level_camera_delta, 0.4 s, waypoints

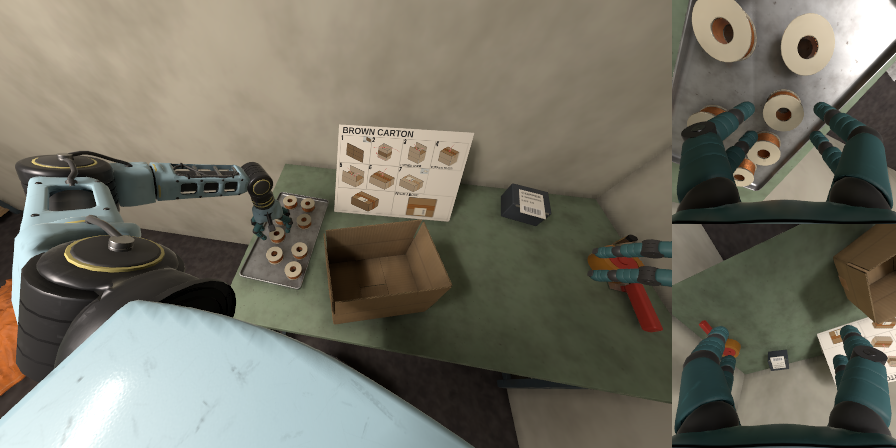R 437 300 110, 8 96 27, -88 -6 47, 112, tips 18 -66 131, 19 67 131, -19 66 131, -19 -66 131. L -202 623 423, 0 100 0, -94 0 -35, 61, tips 19 38 131, 19 -38 131, -19 -39 131, -19 38 131. Base. Head 29 54. Camera 678, 0 82 58, 100 0 0

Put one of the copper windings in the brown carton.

R500500500500500500500t500500500i500500500m500500500r500500500 L501501502500500500501t500500500i500500500m500500500r500500500 B500500500
